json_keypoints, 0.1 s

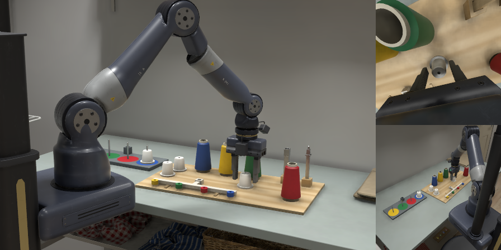R 521 -186 40, -1 0 -100, 22 -98 -1, 55. Camera -758 -1106 544, 73 65 -21, 67 -74 0
{"arm": {"points": [521.6, -186.5, 159.6, 512.6, -149.4, 39.8, 529.2, -222.6, 39.4]}}

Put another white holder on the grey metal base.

{"arm": {"points": [521.6, -187.4, 156.2, 512.7, -150.3, 36.4, 529.3, -223.5, 36.0]}}
